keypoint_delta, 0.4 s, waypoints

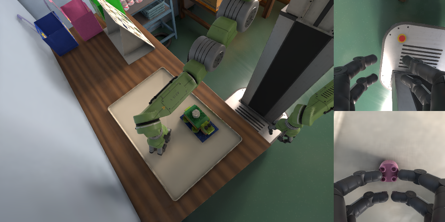R -144 736 202, 0 100 0, 35 1 94, 21, tips 18 -17 130, 18 20 131, -18 10 129, -18 -9 129. L 436 957 282, 0 100 0, -71 0 70, 40, tips 18 28 146, 18 -28 146, -18 -28 146, -18 28 146. Base. Camera 1516, -15 89 43, 99 17 0

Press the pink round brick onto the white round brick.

R510460504504501515495501486t500506498i500492497m500497499r500503499 L500500500497500503503500497t500500500i500499500m500499500r500501500
